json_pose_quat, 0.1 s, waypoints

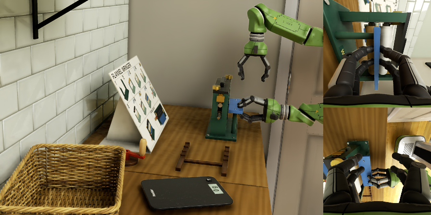R 600 -245 1103, 0 0 -100, -100 1 0, 68, tips 18 -42 146, 18 42 146, -18 42 146, -18 -41 146. L 640 -98 1003, 100 2 2, -2 -1 100, 5, tips 19 9 146, 18 -12 146, -18 -12 146, -18 10 146. Base. Camera 666 1589 1442, 16 -95 -26, -98 -18 5
{"right": {"position": [0.600, -0.245, 1.103], "rotation": [0.001, 0.704, -0.710, -0.002], "gripper": 0.068, "thumb": [0.018, -0.042, 0.146], "index": [0.018, 0.042, 0.146], "middle": [-0.018, 0.042, 0.146], "ring": [-0.018, -0.041, 0.146]}, "left": {"position": [0.640, -0.098, 1.003], "rotation": [0.497, 0.494, 0.498, 0.511], "gripper": 0.005, "thumb": [0.019, 0.009, 0.146], "index": [0.018, -0.012, 0.146], "middle": [-0.018, -0.012, 0.146], "ring": [-0.018, 0.010, 0.146]}, "base": [0.000, 0.000, 0.000]}

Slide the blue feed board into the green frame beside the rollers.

{"right": {"position": [0.598, -0.252, 1.110], "rotation": [0.001, 0.728, -0.685, -0.003], "gripper": 0.055, "thumb": [0.018, -0.033, 0.146], "index": [0.018, 0.034, 0.146], "middle": [-0.018, 0.034, 0.146], "ring": [-0.018, -0.033, 0.146]}, "left": {"position": [0.640, -0.098, 1.004], "rotation": [0.498, 0.496, 0.498, 0.507], "gripper": 0.000, "thumb": [0.019, 0.003, 0.143], "index": [0.018, -0.002, 0.141], "middle": [-0.018, -0.001, 0.140], "ring": [-0.018, -0.001, 0.141]}}
